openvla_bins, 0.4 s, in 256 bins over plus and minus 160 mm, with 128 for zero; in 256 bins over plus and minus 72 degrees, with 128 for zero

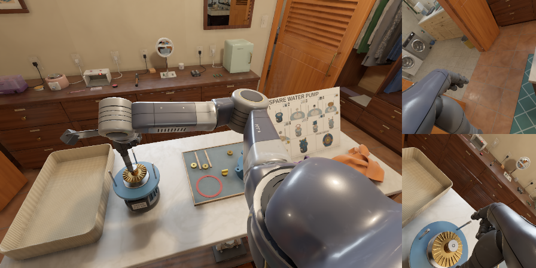R -229 65 580, 0 77 64, -40 -59 71, 71, tips 16 -12 123, 15 104 124, 6 44 76, -10 40 66, -22 39 59. L -559 333 134, -1 77 63, 89 29 -35, 96, tips 15 12 123, 21 -106 124, 4 -106 125, -13 -107 122, -28 -104 102. Base. Head -43 40. Camera 660, 0 -77 -63

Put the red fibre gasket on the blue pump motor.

139 129 127 128 111 114 124 128 143 125 128 116 130 128 128 128 128 128 128 128 128 128 128 128 128 128 128 128 255 128 128 128 128 128 128 128 128 128 128 128 128 128 128 128 128 128 128 128 128
